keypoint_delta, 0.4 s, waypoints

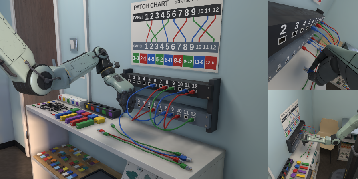R -31 289 978, 10 99 10, 75 -1 -66, 1, tips 20 42 148, 22 70 150, 8 54 76, -14 51 67. Base. Camera 411, 0 20 98, 100 0 0

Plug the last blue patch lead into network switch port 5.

R516495501510500495501500499t501505499i501495499m500500500r500500500 B500500500
